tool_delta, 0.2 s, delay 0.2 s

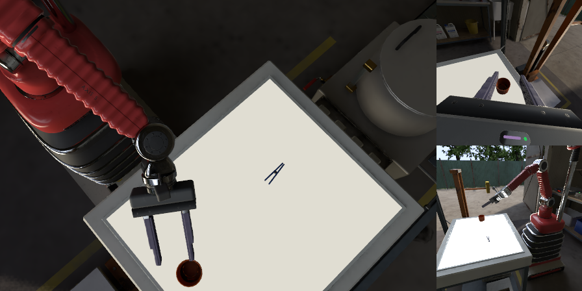R -92 823 -29, 12 56 -82, -99 1 -14, 61. Camera 992, 0 97 26, 100 0 0

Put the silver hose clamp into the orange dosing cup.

R500508478500500500503
